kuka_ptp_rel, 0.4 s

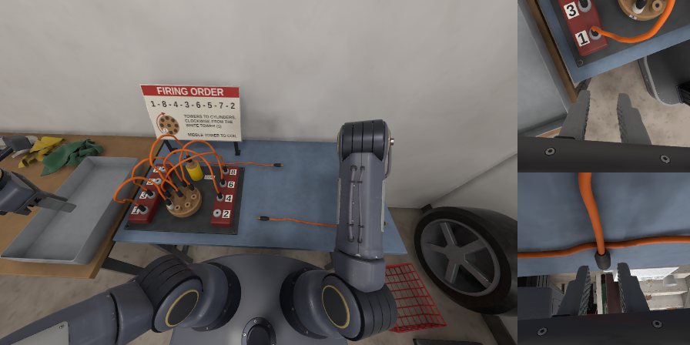R joints -11 58 -50 92 3 77 -29, 326 -357 40, -71 -1 -70, 2 -100 0, 28. L joints -30 -33 -48 95 -35 92 -50, 219 499 311, 19 -9 -98, -43 -90 0, 28. Torso joints 495. Base. Head 3 53. Camera 46 4 700, 60 3 -80, 5 -100 0

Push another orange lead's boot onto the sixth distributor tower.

R: PTP_REL {A1 0.40, A2 1.65, A3 -0.34, A4 2.60, A5 1.26, A6 -3.87, A7 -0.90}
L: PTP_REL {A1 0.01, A2 0.02, A3 0.04, A4 -0.05, A5 0.02, A6 0.05, A7 0.00}
